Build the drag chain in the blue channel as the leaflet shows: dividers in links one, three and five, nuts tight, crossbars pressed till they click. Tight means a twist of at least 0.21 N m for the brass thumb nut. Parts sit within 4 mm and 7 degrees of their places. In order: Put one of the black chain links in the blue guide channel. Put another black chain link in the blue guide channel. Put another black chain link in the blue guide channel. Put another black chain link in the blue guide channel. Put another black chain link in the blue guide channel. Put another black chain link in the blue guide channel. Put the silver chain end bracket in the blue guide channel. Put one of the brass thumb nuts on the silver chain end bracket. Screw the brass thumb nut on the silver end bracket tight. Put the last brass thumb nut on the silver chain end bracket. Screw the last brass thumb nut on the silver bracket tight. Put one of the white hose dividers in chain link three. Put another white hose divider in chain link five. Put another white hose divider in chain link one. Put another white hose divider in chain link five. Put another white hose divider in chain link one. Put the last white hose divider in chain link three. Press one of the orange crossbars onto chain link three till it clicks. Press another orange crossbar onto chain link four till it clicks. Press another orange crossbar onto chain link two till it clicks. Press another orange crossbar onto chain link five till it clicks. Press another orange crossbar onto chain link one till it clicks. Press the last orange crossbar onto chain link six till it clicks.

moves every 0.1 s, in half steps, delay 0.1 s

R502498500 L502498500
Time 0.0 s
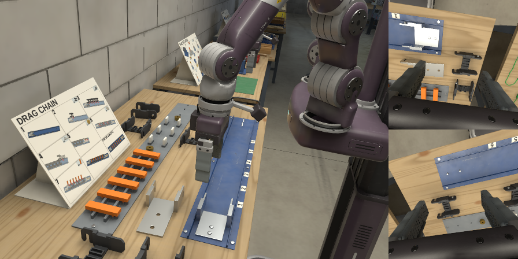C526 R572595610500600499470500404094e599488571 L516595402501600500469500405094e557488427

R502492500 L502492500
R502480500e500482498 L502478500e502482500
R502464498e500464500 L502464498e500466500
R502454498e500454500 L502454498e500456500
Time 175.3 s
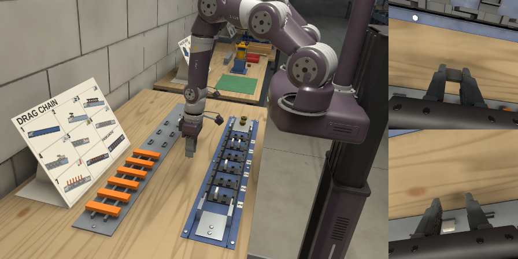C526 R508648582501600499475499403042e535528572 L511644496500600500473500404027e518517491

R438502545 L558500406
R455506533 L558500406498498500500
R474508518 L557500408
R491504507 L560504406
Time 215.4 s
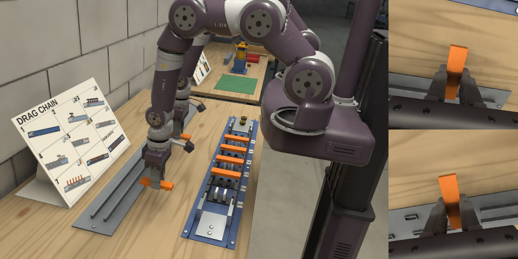C526 R501644534500600500475500403025e527521531 L489646455500600500474500403025e504520451

R600500554 L608498509
R600500554 L607500511500500500500
R600498554e554492550 L606500510e538502547
R600498554e562496553 L604500508e538504551
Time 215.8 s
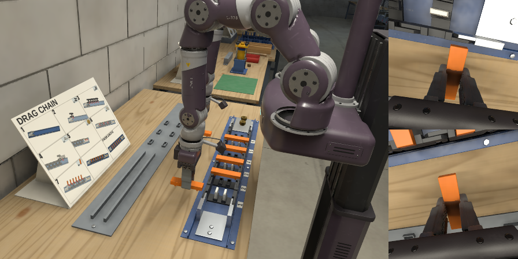C526 R522644546500600500475500403025e536518542 L512646457499600500474499403025e513519459

R598500554e564498555 L594500507e540506549
R598500554e572500552 L580500506
R598498554 L558500505
R596496554 L536498503
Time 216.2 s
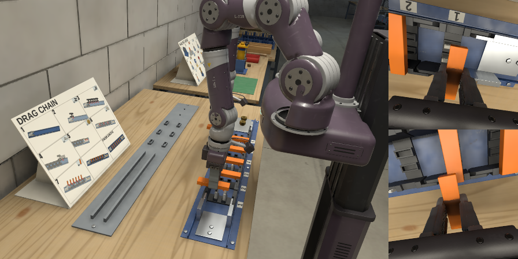C526 R542645557499600500475499403025e550517555 L530646459499600500474500403025e522520468

R586498551 L518498499
R573502544
R552504530
R533506519 L500500498500498500500
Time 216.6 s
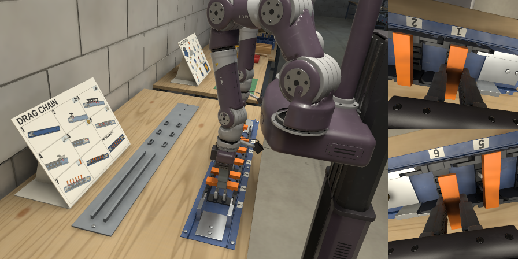C526 R559645566499600499475499403025e564518561 L533646459500600500474500403025e523520469

R515504509
L500500498500500500500
hold
hold
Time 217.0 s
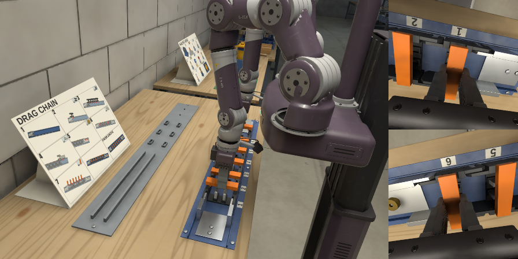C526 R562646568500600500475500403025e566519561 L533646459500600500475500403025e523520470

hold
hold
hold
R500498496
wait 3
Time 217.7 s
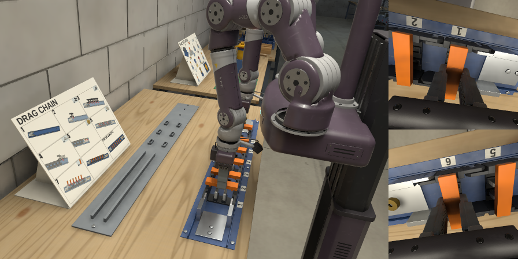C526 R562646568500600500475500403025e566519561 L533646459500600500475500403025e523520470

R498502498 L500504498
R496508496 L500508498500502500500
R496512496 L502512498
R498514498 L502516496
R500518498 L502518496
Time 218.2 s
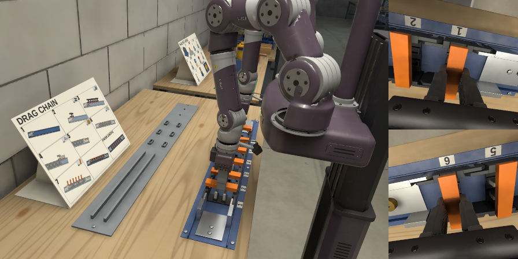C526 R561649568500600500475500403025e565522561 L533648459500600500474500403025e523523470

R502518498 L500518498
R502518498 L502520498
R500520498 L502522496
R500520498 L500524496
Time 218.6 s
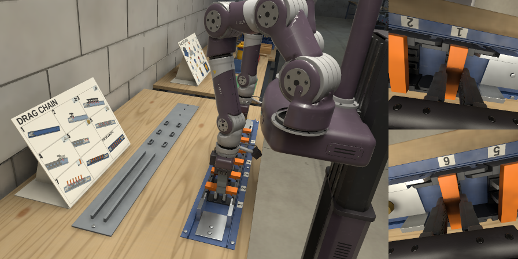C526 R561651568500600500475500403025e565525561 L533650459500600500474500404025e522526471

L500520496
R500506498 L500506498
R500496498 L500496496
R500494498 L500494496
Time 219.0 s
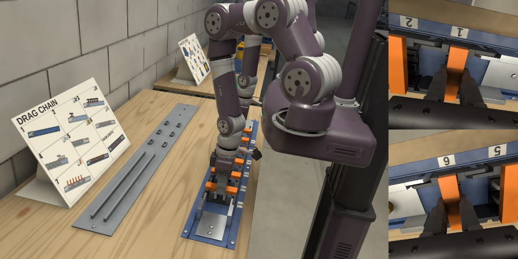C526 R561652568500600500475500403025e566525561 L533651459500600500474500404025e522526471

hold
hold
hold
R500496496502500500517 L502498496500500500517
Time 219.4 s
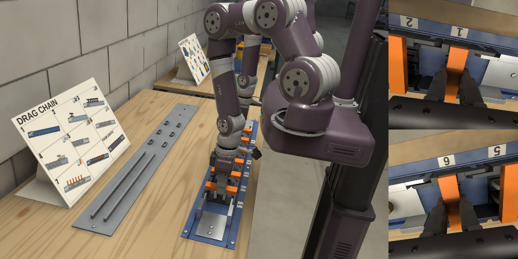C526 R561652568500600500475499403025e565525561 L533651459500600500474500404025e522526471

hold
R502496496
L500498500
R502496500 L500496500
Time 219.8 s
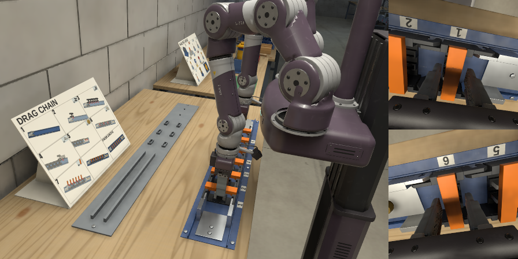C526 R561651567500600500475500403042e566524560 L533651459500600500474500404042e522526471

R500486500 L500486500
R498474500 L498474498
R487460509500498500500 L485462493
R474452520500496500500 L467454489
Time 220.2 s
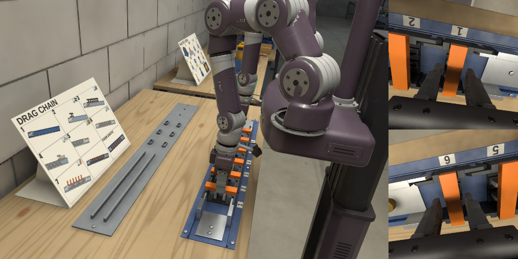C526 R560647568500600500475500403042e565519561 L532647459500600500474500404042e522520468

R462450529500494500500 L451452488
R455452537500492500500 L445452488
R457456535498492500500 L447454490
R466464529498494500500 L455462490
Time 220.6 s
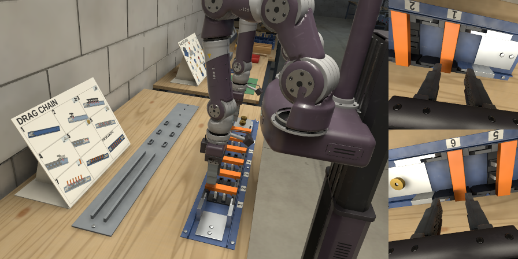C526 R552637575500600501480501402042e557509568 L522637457500600501474501404042e519509458

R472470524500496500500 L463468491
R474472520 L467472491
R472468520 L465470491
R468464526500504500500e499488492 L459466489e490470477
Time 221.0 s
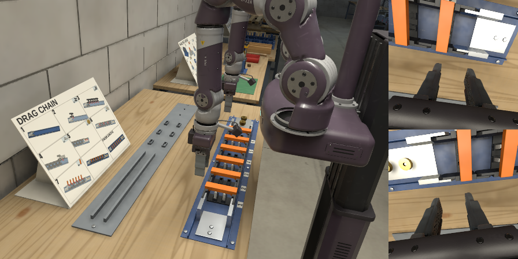C526 R546630581500600500482500402042e554504569 L514630455500600500474500404042e518502452

R466462527500510500500 L455464488e498472472
R474472520500510500500 L465472491e508480475
R487484511500508502500 L478480494e509490483
R496490506e502498502 L490488495e505494492
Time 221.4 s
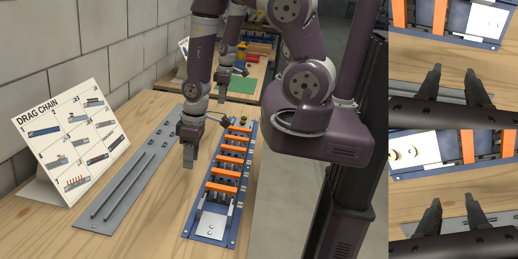C526 R539624586501600500477500403042e554501566 L506624454500600500474500404042e519498447

R500496500500502500500
hold
hold
hold
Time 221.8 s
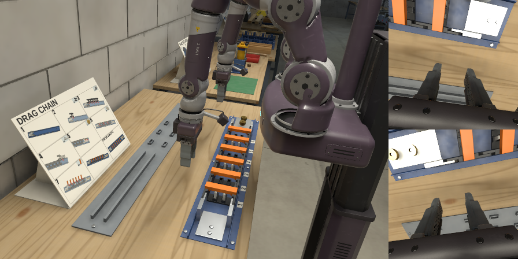C526 R539624586500600500475500403042e554501566 L505623454500600500474500404042e519498447

L502500498
hold
hold
hold
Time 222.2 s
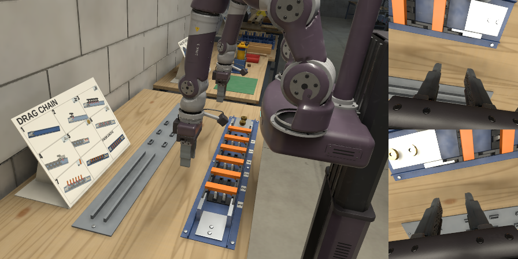C526 R539624586500600500475500403042e554501566 L505623454500600500474500404042e519498447

hold
hold
hold
hold
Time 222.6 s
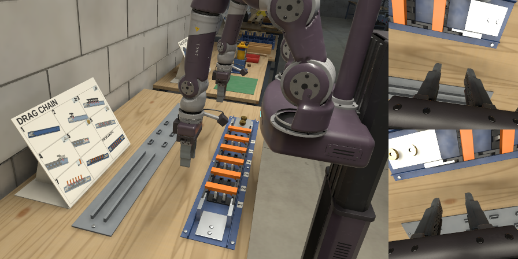C526 R539624586500600500475500403042e554501566 L505623454500600500474500404042e519498447

done
